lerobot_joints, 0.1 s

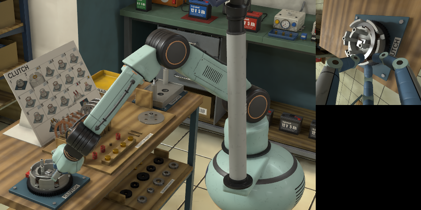R joints -59 43 87 -57 57 -63, 423 428 103, 58 -25 -77, -73 25 -64, 18, tips 0 -17 146, 15 8 147, -16 9 146. Torso joints 293. Base. Camera -481 1501 1049, 41 -79 -46, -88 -48 3
{"j1.pos": -59.3, "j2.pos": 43.4, "j3.pos": 87.1, "j4.pos": -57.5, "j5.pos": 56.8, "j6.pos": -63.5, "grip.pos": 13, "thumb_x.pos": 0.0, "thumb_y.pos": -17.0, "thumb_z.pos": 146.4, "index_x.pos": 14.8, "index_y.pos": 8.2, "index_z.pos": 146.5, "middle_x.pos": -15.5, "middle_y.pos": 8.9, "middle_z.pos": 146.4, "t1.pos": 293.5, "forward.pos": 0.0, "left.pos": 0.0, "turn_left.pos": 0.0}

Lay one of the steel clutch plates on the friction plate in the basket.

{"j1.pos": -61.5, "j2.pos": 45.4, "j3.pos": 90.6, "j4.pos": -69.0, "j5.pos": 59.2, "j6.pos": -55.9, "grip.pos": 9, "thumb_x.pos": 0.0, "thumb_y.pos": -14.0, "thumb_z.pos": 145.5, "index_x.pos": 10.7, "index_y.pos": 6.2, "index_z.pos": 144.4, "middle_x.pos": -11.4, "middle_y.pos": 6.3, "middle_z.pos": 144.3, "t1.pos": 293.5, "forward.pos": -0.2, "left.pos": -0.2, "turn_left.pos": 0.0}
